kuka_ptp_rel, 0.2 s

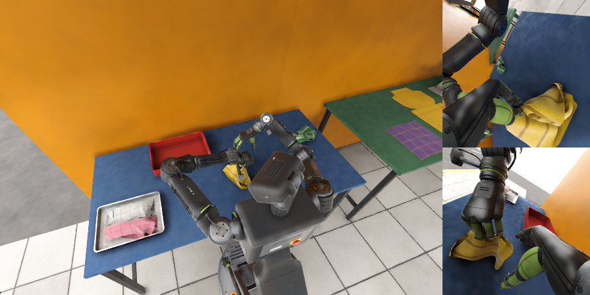R joints 67 27 -43 76 98 -91 -38, 512 -85 959, -16 16 -97, 10 98 15, 96, tips 15 -9 124, 21 102 125, 4 102 125, -13 103 122, -27 98 106. L joints 107 26 -107 116 74 -39 6, 422 -44 929, 37 1 -93, -2 100 0, 0, tips 15 -37 125, 22 -51 126, 6 -50 126, -12 -47 121, -28 -49 110. Torso joints 349. Base. Camera -243 296 1909, 64 -20 -74, -31 -95 -2

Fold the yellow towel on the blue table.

R: PTP_REL {A1 0.95, A2 -2.95, A3 -1.79, A4 -0.68, A5 -1.41, A6 -0.37, A7 0.45}
R: GRIP(95.6)
